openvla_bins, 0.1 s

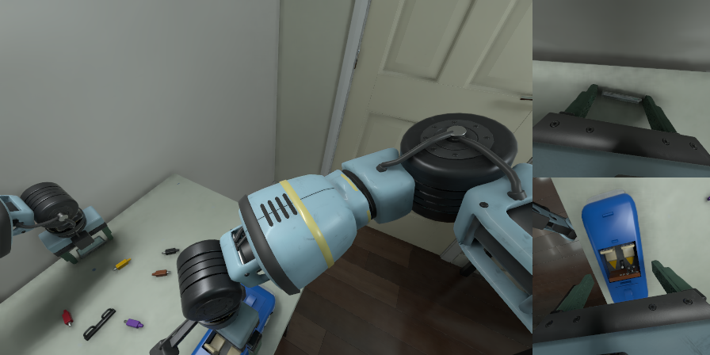R -69 277 431, 1 74 68, -85 -35 39, 102. L -465 184 632, -17 62 76, 64 -52 57, 80. Base. Head 0 42. Camera 574, 0 -74 -67

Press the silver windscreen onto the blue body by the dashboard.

128 128 128 128 128 128 237 128 128 128 128 128 128 186 128 128 128 128 128
